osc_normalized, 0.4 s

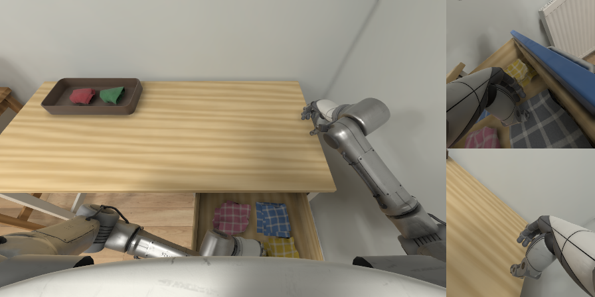R 590 -318 991, 16 2 -99, 98 14 17, 51, tips 13 17 134, 25 84 135, 7 84 135, -11 84 132. L 184 -99 704, 0 -6 -100, -1 100 -6, 28, tips 15 -29 134, 25 -73 135, 6 -73 135, -11 -73 131. Base. Head 0 56. Camera 125 -1 1522, 56 0 -83, 0 -100 0

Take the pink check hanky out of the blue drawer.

[0.000, 0.000, 0.000, 0.000, 0.000, 0.000, 0.03, 0.000, 0.000, 0.000, 0.000, 0.000, 0.000, 0.000, 0.000, 0.000, 0.000, 0.000, 0.000, 0.004, -0.004, 0.035, -0.017, 0.002, -0.001, 0.45, 0.000, 0.000, 0.000, 0.000, 0.000, 0.000, 0.000, 0.000, 0.000, 0.000, 0.000, 0.000, 0.000, 0.000, 0.000, 0.000, 0.000]
